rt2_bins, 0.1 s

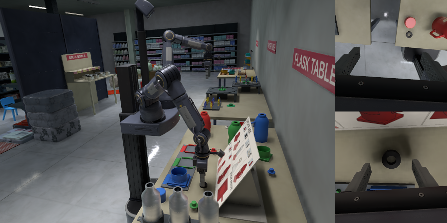R 419 -442 42, 0 0 -100, 10 -99 0, 73. L 331 423 401, 0 0 -100, 0 -100 0, 110. Base. Camera 572 -1365 690, -30 90 -30, 95 30 -6

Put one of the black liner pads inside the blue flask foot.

0 128 128 122 128 128 128 128 128 128 128 128 128 128 0 128 128 128
